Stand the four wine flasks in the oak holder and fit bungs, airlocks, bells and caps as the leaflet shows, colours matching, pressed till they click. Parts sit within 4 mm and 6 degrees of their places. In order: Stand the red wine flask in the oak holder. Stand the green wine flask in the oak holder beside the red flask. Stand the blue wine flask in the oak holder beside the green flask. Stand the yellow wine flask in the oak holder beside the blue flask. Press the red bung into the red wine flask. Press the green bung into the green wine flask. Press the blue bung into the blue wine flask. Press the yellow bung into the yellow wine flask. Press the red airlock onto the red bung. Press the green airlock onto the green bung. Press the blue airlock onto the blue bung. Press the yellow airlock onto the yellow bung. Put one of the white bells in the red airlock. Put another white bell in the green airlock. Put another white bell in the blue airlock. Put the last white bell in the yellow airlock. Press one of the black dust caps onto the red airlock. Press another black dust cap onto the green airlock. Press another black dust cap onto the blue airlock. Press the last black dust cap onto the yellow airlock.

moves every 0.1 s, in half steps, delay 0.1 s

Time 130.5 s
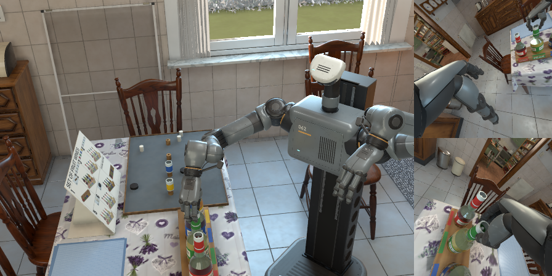C532 R480766553501600499473499404022t516526623i525566625m506564624r486543556e499758657 L600717521500600500578500562096t517513622i529394623m506393625r482393621e698707561

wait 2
R500502500t503526491i499485495m500488495
R500498500t501509498i500495499m500496499
Rt500499500i500501500m500501500
R500498500t500499500i500501500m500501500
R500496503t500499500i500502500m500502500
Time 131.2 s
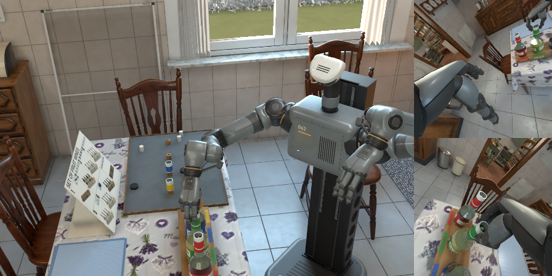C532 R480766553501600499473499404027t516523623i525567625m506566624r486543556e499758657 L600717521500600500578500562096t517513622i529394623m506393625r482393621e698707561

R498492501t500499500i500502500m500502500
R500474500t500496500i501506500m500506500r500499502
R501456502t500491500i501510500m500511500r500499505
R493456508500502503500t501487500i501514500m500515500r500499505
R482464519t501484500i501515499m500517500r500499505
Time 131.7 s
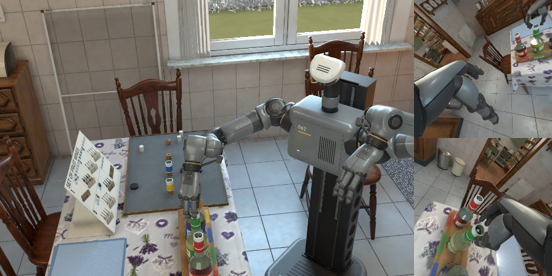C532 R479758554501600499473499404047t516515623i526579625m506578625r487542561e498754655 L600717521500600500578500562096t517513622i529394623m506393625r482393621e698707561

R460474540500506500500t500489500r500499505
R441480562499510498500t500494500r500499504
R434492582502512499500i500502500r500499503
R435502597502514499500
R444512602500516500500e492510589
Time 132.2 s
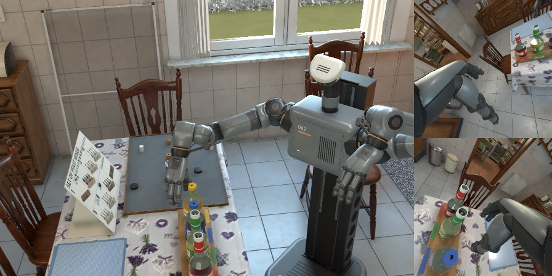C532 R467754569501600499465499406069t517504623i527589624m506589625r487540566e496753664 L600717521500600500578500562096t517513622i529394623m506393625r482393621e698707561

R453522608500516500500
R460530610501518502500
R467536610503520500500
R473540610502520499500
R479544611502518499500
